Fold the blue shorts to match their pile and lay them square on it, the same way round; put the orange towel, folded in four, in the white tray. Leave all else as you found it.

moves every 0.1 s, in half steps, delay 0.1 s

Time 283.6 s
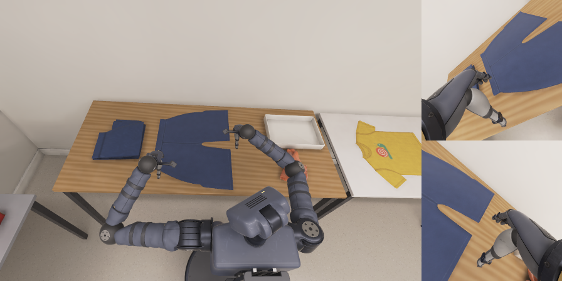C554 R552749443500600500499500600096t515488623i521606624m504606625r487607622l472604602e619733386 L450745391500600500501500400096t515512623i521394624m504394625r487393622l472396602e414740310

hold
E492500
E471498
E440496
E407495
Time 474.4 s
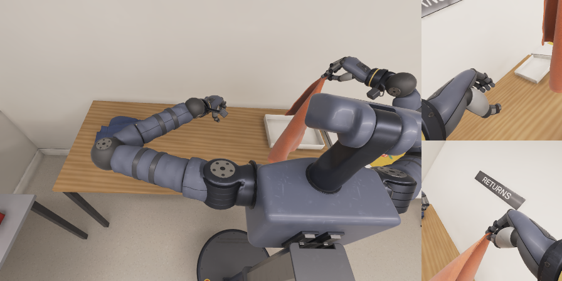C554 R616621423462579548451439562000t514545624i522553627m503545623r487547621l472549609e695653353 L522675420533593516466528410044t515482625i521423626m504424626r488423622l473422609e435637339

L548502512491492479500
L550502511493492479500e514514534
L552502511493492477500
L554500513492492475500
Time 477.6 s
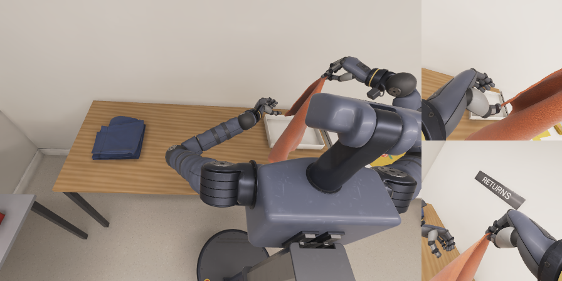C554 R616621423462579548451439562000t514545624i522553627m503545623r487547621l472549609e695653353 L587676434593533516517500401044t515482625i521423626m504424626r488423622l473422609e478683367

hold
hold
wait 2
L506502501e501496506
L514504499
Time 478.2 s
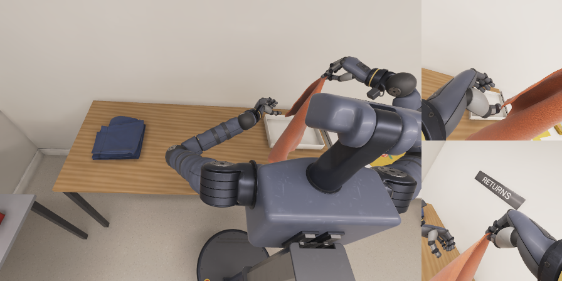C554 R616621423462579548451439562000t514545624i522553627m503545623r487547621l472549609e695653353 L587676434593533516517500401044t515482625i521423626m504424626r488423622l473422609e478683367

L518504500
L520506500
L522508499
L524508499
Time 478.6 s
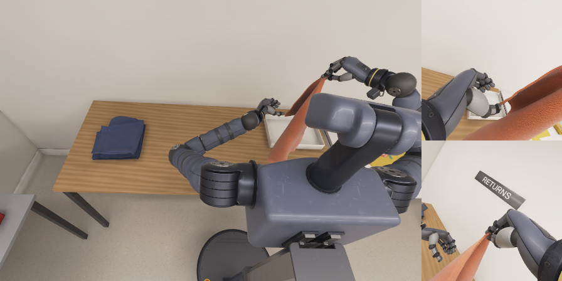C554 R616621423462579548451439562000t514545624i522553627m503545623r487547621l472549609e695653353 L592677434593533516517500401044t515482625i521423626m504424626r488423622l473422609e481684368

L525508501
L527506500
L525508501
L525508501
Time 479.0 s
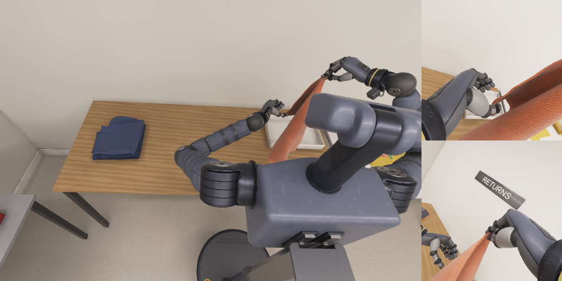C554 R616621423462579548451439562000t514545624i522553627m503545623r487547621l472549609e695653353 L597679434593533516517500401044t515482625i521423626m504424626r488423622l473422609e486686369

L522506499
L520506500
L518504500
L515504501
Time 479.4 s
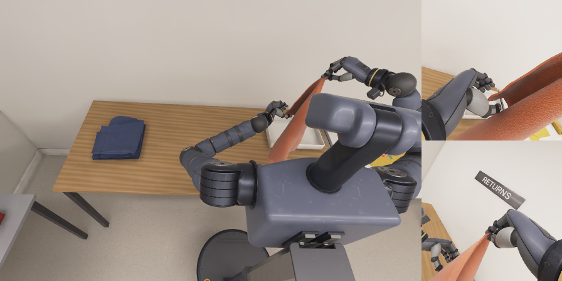C554 R616621423462579548451439562000t514545624i522553627m503545623r487547621l472549609e695653353 L602680435593533516517500401044t515482625i521423626m504424626r488423622l473422609e491688369

L508502500
hold
hold
hold
